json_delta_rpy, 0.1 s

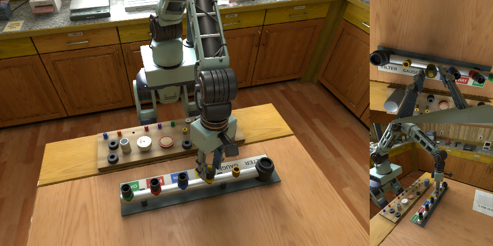R 596 11 109, 0 0 -100, 43 -90 0, 43. Base. Camera 976 -138 694, -69 15 -71, 23 97 -2

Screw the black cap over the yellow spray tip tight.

{"arm": {"position": {"x": -0.1, "y": 0.9, "z": -0.1}, "rotation": {"roll": 0.0, "pitch": 0.0, "yaw": 12.3}}}
